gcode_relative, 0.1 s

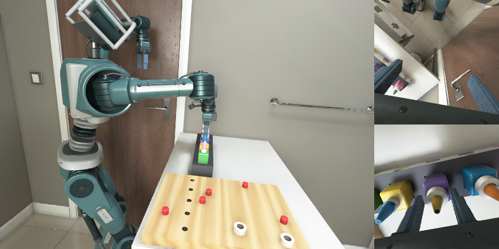R 506 -152 128, 0 0 -100, 54 84 0, 44. L 266 147 427, 0 0 -100, 0 100 0, 110. Base. Camera -46 -980 479, 45 84 -29, 89 -45 7

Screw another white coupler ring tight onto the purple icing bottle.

G4 P0
